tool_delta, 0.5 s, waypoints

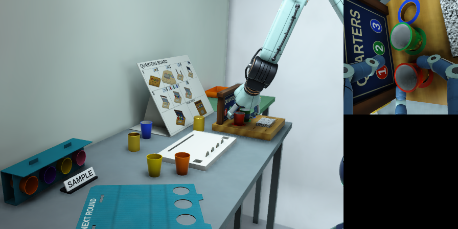R 256 322 1223, -12 72 69, 12 70 -71, 54, tips 0 -35 147, 30 18 146, -30 18 146. Base. Camera 398, 0 26 96, 100 -1 0

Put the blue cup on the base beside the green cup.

R501483461500500500501t500500500i501500500m500500500
